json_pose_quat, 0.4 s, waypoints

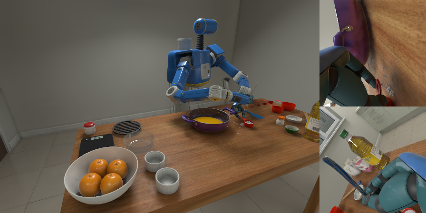R 588 -340 209, 14 99 -9, 94 -16 -31, 0, tips 15 41 124, 20 53 125, 4 53 125. L 544 -263 36, 63 -47 -62, 58 81 -3, 8, tips 15 -30 124, 15 -61 125, 6 -45 66. Base. Camera 822 -1364 515, -63 68 -37, 74 67 -2
{"right": {"position": [0.588, -0.340, 0.209], "rotation": [0.516, -0.626, -0.391, -0.435], "gripper": 0.000, "thumb": [0.015, 0.041, 0.124], "index": [0.020, 0.053, 0.125], "middle": [0.004, 0.053, 0.125]}, "left": {"position": [0.544, -0.263, 0.036], "rotation": [0.413, 0.270, 0.857, -0.146], "gripper": 0.008, "thumb": [0.015, -0.030, 0.124], "index": [0.015, -0.061, 0.125], "middle": [0.006, -0.045, 0.066]}, "base": [0.000, 0.000, 0.000]}

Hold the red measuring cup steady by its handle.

{"right": {"position": [0.628, -0.308, 0.162], "rotation": [0.544, -0.601, -0.432, -0.395], "thumb": [0.018, 0.068, 0.111], "index": [0.019, 0.035, 0.115], "middle": [0.005, 0.043, 0.120]}, "left": {"gripper": 0.000, "thumb": [0.016, -0.035, 0.123], "index": [0.016, -0.056, 0.124]}}
